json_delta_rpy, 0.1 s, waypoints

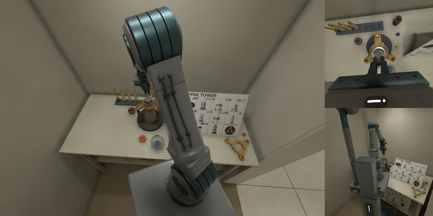R 557 22 300, 13 -6 -99, -41 -91 0, 9. Base. Head -19 52. Camera -5 125 861, 58 -21 -79, -33 -94 0

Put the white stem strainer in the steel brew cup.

{"arm": {"position": {"x": 0.5, "y": 0.9, "z": -2.0}, "grip": 0.00}}
